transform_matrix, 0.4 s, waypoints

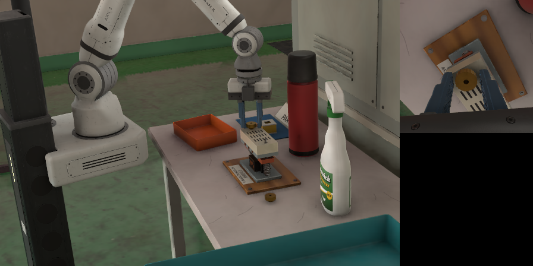R 383 -322 929, 0 1 -100, 79 -61 -1, 33. Camera -471 -1783 1553, 40 84 -36, 89 -46 -8
matrix: 0.609 0.793 -0.005 0.383 0.793 -0.609 0.005 -0.322 0.001 -0.007 -1.000 0.929; gripper: 0.033

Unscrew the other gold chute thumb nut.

matrix: 1.000 -0.025 -0.007 0.383 -0.025 -1.000 -0.003 -0.322 -0.007 0.003 -1.000 0.929
